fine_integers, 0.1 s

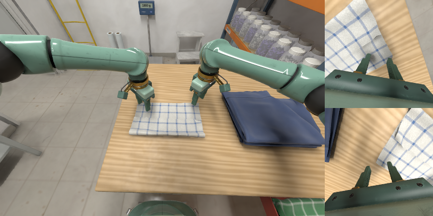R 556 -160 847, 0 1 -100, -68 73 1, 47. L 536 83 832, -1 0 -100, 73 69 -1, 47. Base. Head 0 52. Camera 193 0 1249, 61 0 -79, 0 -100 0
55575,-16025,84723,-11530,29218,128,4730,53615,8294,83187,-12383,-28833,69,4673,0,0,0,-1,9091

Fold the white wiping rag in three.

55532,-16039,83350,-11536,29216,126,4730,54039,8701,81871,-12366,-28834,112,4673,5,8,1,-23,9093
